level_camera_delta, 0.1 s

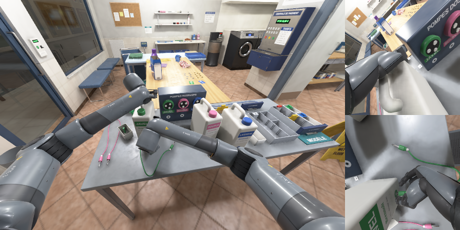R -136 507 406, -53 38 75, 42 89 -15, 19, tips 16 22 123, 26 70 125, 6 44 75, -13 40 67. L -149 403 568, 0 100 0, 2 0 -100, 0, tips 59 -90 67, 27 -88 124, 6 -89 124, -16 -89 121. Base. Camera 1459, 0 63 77, 100 0 0

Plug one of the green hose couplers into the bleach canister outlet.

R499497495511506497501t500500500i500500500m500500500r500500499 L500500500t500500501i500498500m500498500r500500500 B500500500
